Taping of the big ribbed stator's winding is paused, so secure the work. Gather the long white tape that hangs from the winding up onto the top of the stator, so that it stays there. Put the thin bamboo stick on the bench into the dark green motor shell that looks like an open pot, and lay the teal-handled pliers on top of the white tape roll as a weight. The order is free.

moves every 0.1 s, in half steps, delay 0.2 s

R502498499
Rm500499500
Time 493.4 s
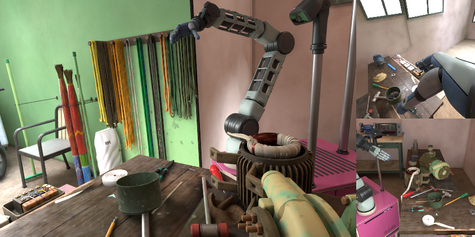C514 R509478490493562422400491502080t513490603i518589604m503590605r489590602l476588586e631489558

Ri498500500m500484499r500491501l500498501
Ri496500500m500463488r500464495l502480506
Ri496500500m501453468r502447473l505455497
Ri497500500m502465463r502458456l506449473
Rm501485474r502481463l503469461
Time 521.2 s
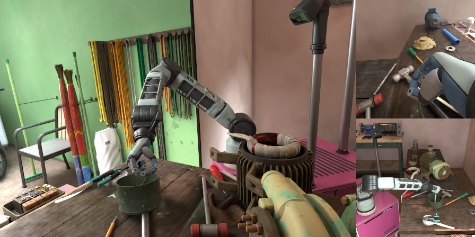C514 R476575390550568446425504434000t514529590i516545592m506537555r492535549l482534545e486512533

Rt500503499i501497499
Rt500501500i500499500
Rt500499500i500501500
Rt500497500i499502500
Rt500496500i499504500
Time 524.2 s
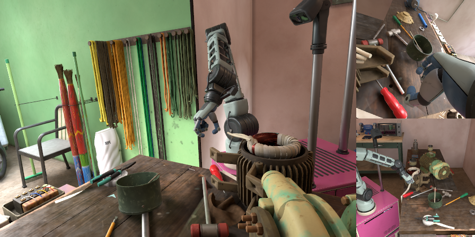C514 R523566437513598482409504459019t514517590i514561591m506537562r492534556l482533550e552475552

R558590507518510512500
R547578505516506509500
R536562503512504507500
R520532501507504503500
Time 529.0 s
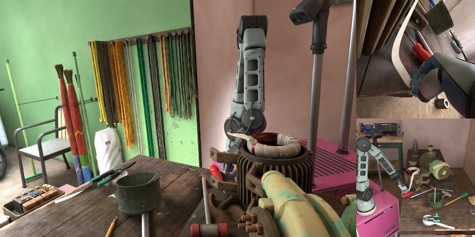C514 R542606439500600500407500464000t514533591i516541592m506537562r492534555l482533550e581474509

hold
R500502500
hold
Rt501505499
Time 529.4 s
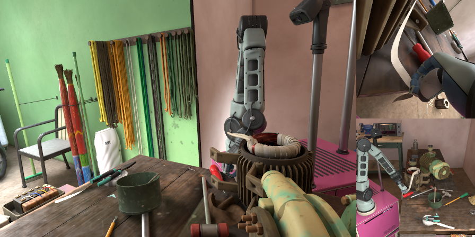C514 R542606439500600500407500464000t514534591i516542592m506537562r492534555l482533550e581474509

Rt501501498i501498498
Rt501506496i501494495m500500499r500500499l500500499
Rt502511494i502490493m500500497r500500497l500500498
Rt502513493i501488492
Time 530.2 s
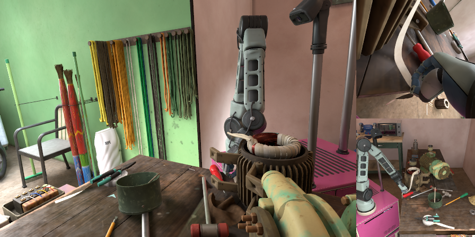C514 R542606439500600500407500464000t512535590i516541591m506537558r492534552l483533547e581474509

Rr500500498l500500498
Rm500500498r500500498
Rm500500498r500500498l500501498
Rr500501498
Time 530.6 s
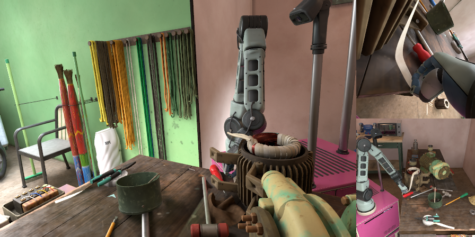C514 R542606439500600500407500464000t512535590i516541591m506537555r492534550l482533545e581474509

Rm500501498
Rl500501499
Rr499501499
hold
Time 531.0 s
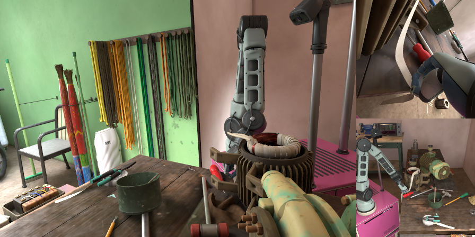C514 R542606439500600500407500464000t512535590i516541591m506537553r492534548l482534543e581474509

hold
Rr500501500
hold
hold
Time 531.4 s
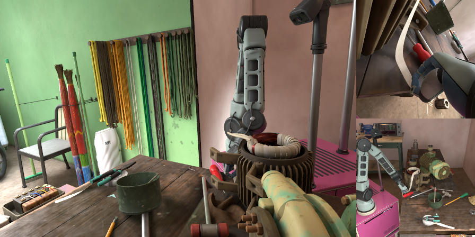C514 R542606439500600500407500464000t512535590i516541591m506538552r491535547l482535543e581474509

hold
hold
hold
hold
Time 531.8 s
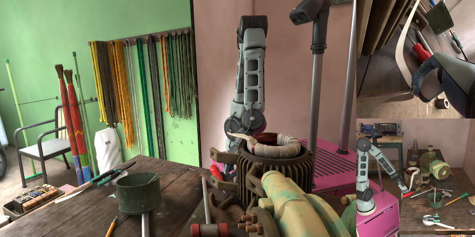C514 R542606439500600500407500464000t512535590i516541591m506538552r492536547l482535543e581474509

hold
hold
hold
hold
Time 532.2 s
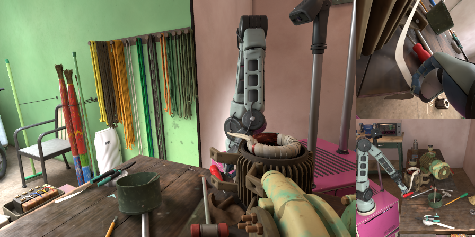C514 R542606439500600500407500464000t512535590i516541591m506538552r492536547l482535543e581474509

hold
hold
hold
hold
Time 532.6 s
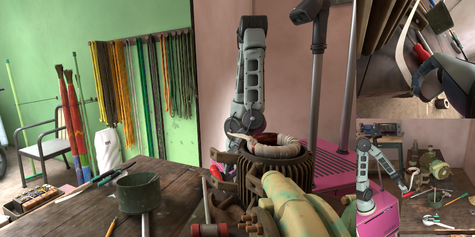C514 R542606439500600500407500464000t512535590i516541591m506538552r492536547l482535543e581474509

hold
hold
hold
hold
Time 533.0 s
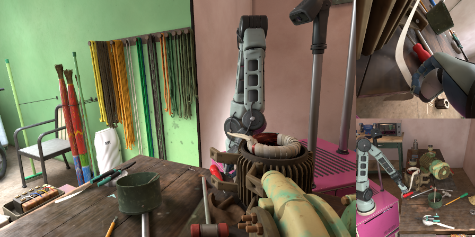C514 R542606439500600500407500464000t512535590i516541591m506538552r492536547l482535543e581474509

hold
hold
hold
hold
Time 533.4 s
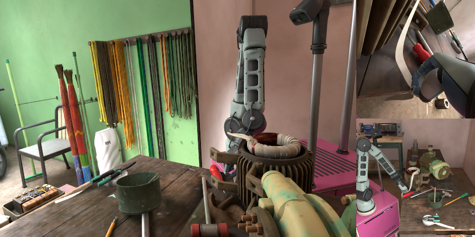C514 R542606439500600500407500464000t512535590i516541591m506538552r492536547l482535543e581474509

hold
hold
hold
hold
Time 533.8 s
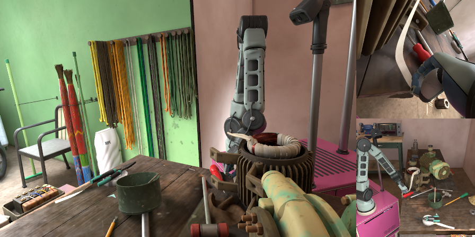C514 R542606439500600500407500464000t512535590i516541591m506538552r492536547l482535543e581474509

hold
hold
hold
hold
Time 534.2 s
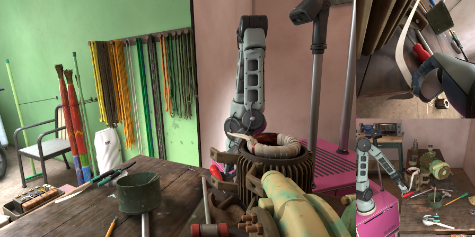C514 R542606439500600500407500464000t512535590i516541591m506538552r492536547l482535543e581474509

hold
hold
hold
hold
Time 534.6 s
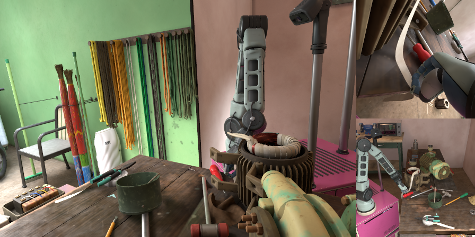C514 R542606439500600500407500464000t512535590i516541591m506538552r492536547l482535543e581474509

hold
hold
hold
hold
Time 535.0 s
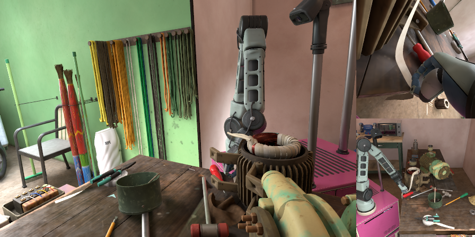C514 R542606439500600500407500464000t512535590i516541591m506538552r492536547l482535543e581474509

hold
hold
hold
hold
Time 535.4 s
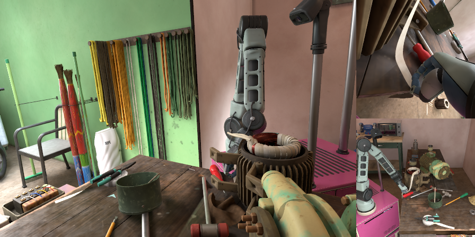C514 R542606439500600500407500464000t512535590i516541591m506538552r492536547l482535543e581474509

hold
hold
hold
hold
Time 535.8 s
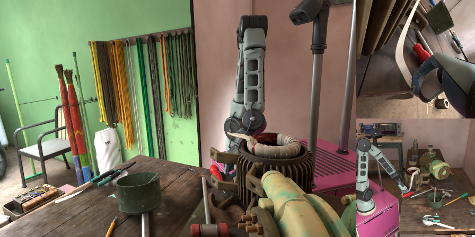C514 R542606439500600500407500464000t512535590i516541591m506538552r492536547l482535543e581474509

hold
hold
hold
hold
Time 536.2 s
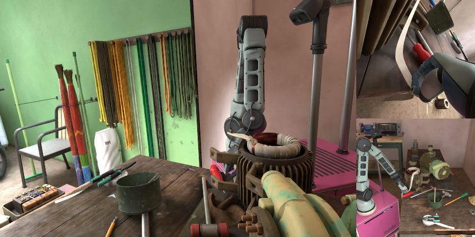C514 R542606439500600500407500464000t512535590i516541591m506538552r492536547l482535543e581474509

hold
hold
hold
hold
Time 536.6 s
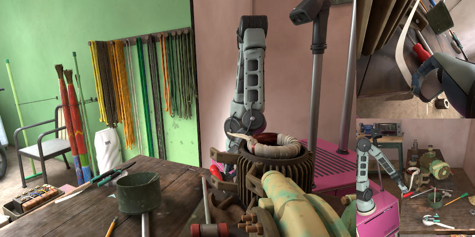C514 R542606439500600500407500464000t512535590i516541591m506538552r492536547l482535543e581474509

hold
hold
hold
hold
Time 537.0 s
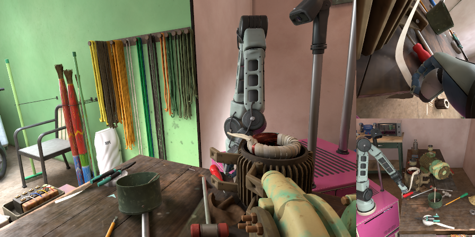C514 R542606439500600500407500464000t512535590i516541591m506538552r492536547l482535543e581474509

hold
hold
hold
hold
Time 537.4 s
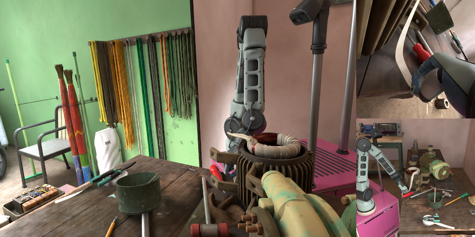C514 R542606439500600500407500464000t512535590i516541591m506538552r492536547l482535543e581474509

hold
hold
hold
hold
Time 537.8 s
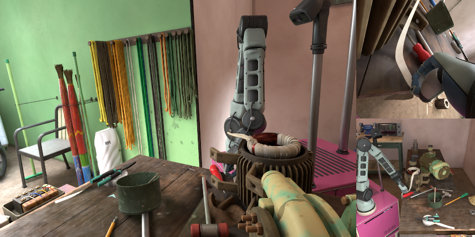C514 R542606439500600500407500464000t512535590i516541591m506538552r492536547l482535543e581474509

hold
hold
hold
R501490502
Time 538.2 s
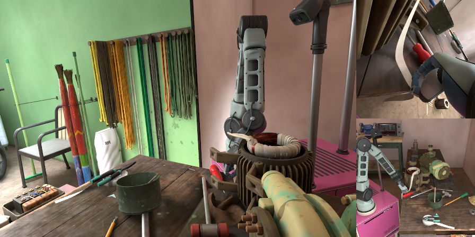C514 R542606439500600500407500464000t512535590i516541591m506538552r492536547l482535543e581474509

R501480502
R503468501
R503462501
R502472499
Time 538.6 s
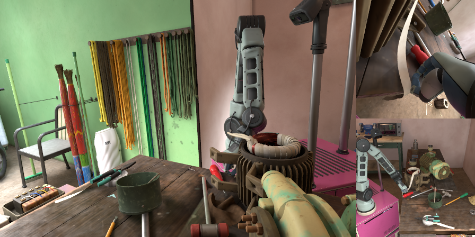C514 R542603439500600500407500464000t512535590i516541591m506538552r492536547l482535543e579473511

Rt504510495i502492494
R501498502m500500501l500500501
hold
hold
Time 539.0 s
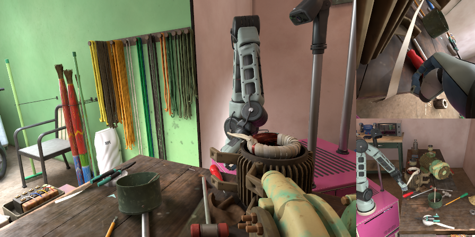C514 R542599439500600500407500464000t512535590i516541591m506538552r492536547l482535543e576472517

Rt503505497i501496497m500501498r500501498l500501499
Rt502500499i500500499m500500499r500501499l500500499
Rm500499502r500499502l501499501
Ri501500499m500499504l501499503
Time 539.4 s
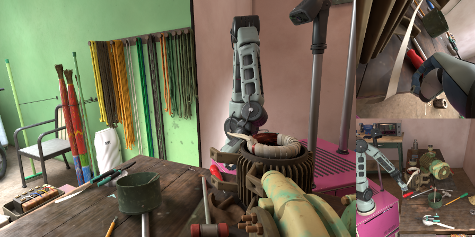C514 R542599439500600500407500464000t512535590i516542591m506538552r492536546l481535543e576472517

Ri501499499r500499503
Rm500500502
Rr500500501l500499501
Rm500500501
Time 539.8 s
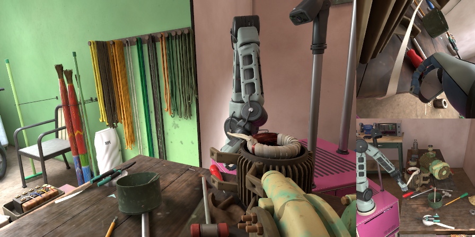C514 R542599440500600500407500464000t513534590i517543591m506537556r492535549l482534545e576472517

hold
Rt501502499r500500501
hold
hold
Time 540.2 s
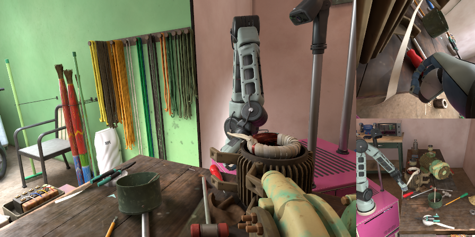C514 R542599439500600500407500464000t513534590i517543591m506537557r492535550l482533546e576472517

hold
hold
hold
Ri500498499
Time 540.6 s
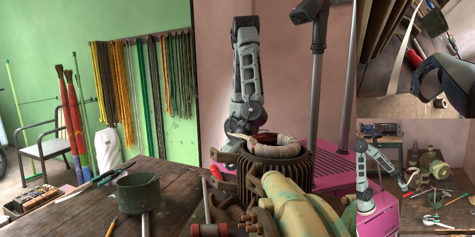C514 R542599439500600500407500464000t513534590i517543591m506537557r492535551l482533546e576472517

hold
hold
hold
hold
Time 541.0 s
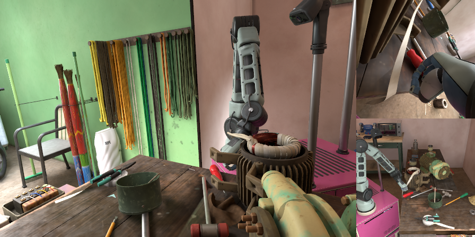C514 R542599439500600500407500464000t513534590i517543591m506537557r492535551l482533546e576472517

hold
hold
hold
hold
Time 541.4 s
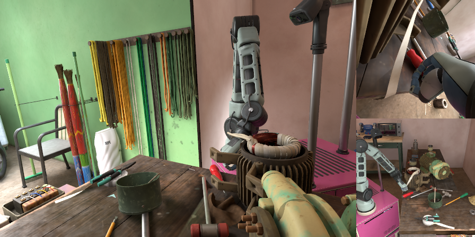C514 R542599439500600500407500464000t513534590i517543591m506537557r492535551l482533546e576472517

hold
hold
hold
Ri500499499
